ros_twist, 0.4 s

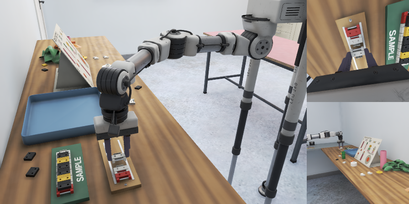R 830 317 49, 0 0 -100, 99 11 0, 39. Base. Camera 856 903 501, -19 -87 -44, -98 21 0

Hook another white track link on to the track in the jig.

twist: {linear: {x: -0.002, y: 0.016, z: -0.030}, angular: {x: 0.00, y: 0.00, z: 0.00}}
gripper: {position: 0.029}
cmd_vel: {linear: {x: 0.000, y: 0.000}, angular: {z: 0.000}}
